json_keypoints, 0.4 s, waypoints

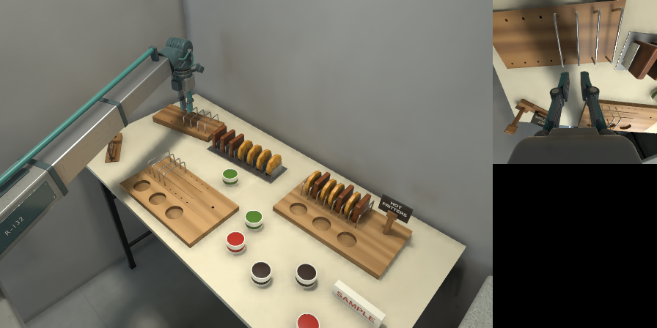R 909 325 903, 0 0 -100, 21 -98 0, 19. Base. Camera 224 -673 1636, 54 54 -65, 70 -71 0
{"arm": {"points": [909.0, 325.1, 1023.3, 905.0, 343.8, 903.2, 913.2, 305.6, 903.3]}, "base": [0.0, 0.0, 0.000]}

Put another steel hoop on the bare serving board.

{"arm": {"points": [947.2, 360.7, 999.1, 942.6, 379.2, 879.1, 951.9, 341.3, 879.2]}, "base": [-0.2, 0.0, 0.000]}
